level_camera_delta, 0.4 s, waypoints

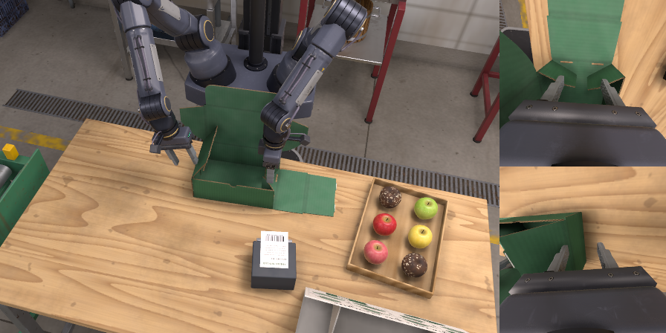R -175 1137 964, 30 95 -5, -94 30 17, 55. L 94 1148 941, 1 100 0, -19 0 -98, 71. Base. Camera 1246, 2 77 64, 100 -2 0

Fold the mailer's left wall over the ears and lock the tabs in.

R522475496500500499507 L500505500500500500502 B500500500
